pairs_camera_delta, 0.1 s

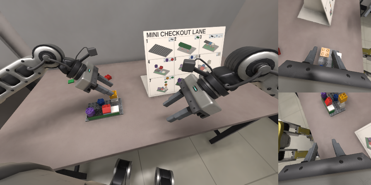R 99 61 311, -59 57 57, -2 -72 70, 48. L -126 -17 409, 63 43 65, 23 70 -68, 48. Base. Camera 372, 0 -70 -72

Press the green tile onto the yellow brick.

R: position x=+0 y=+0 z=+0 | L: position x=-24 y=-23 z=-5 rotation rx=+0.0 ry=-0.8 rz=-0.8
